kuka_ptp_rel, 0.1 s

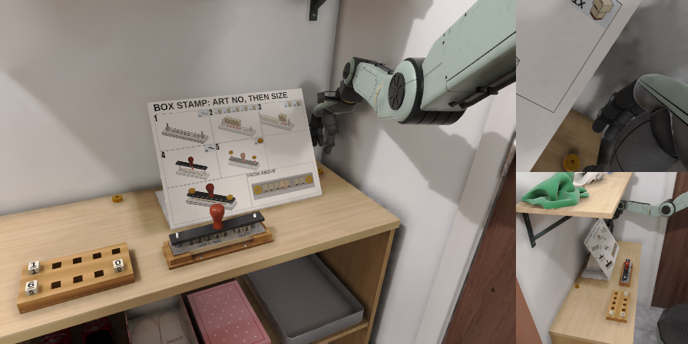R joints 2 47 43 10 -55 -18, 854 27 99, -2 0 -100, 97 22 -2, 44, tips 19 25 149, 31 88 150, 8 88 150, -14 48 79. Torso joints 707. Camera -139 291 508, 89 -6 -45, -6 -100 3

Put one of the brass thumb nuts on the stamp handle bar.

PTP_REL {A1 0.01, A2 -0.09, A3 0.22, A4 0.00, A5 -0.12, A6 0.01}
GRIP(43.6)
SET_torso({t1 -8.4})
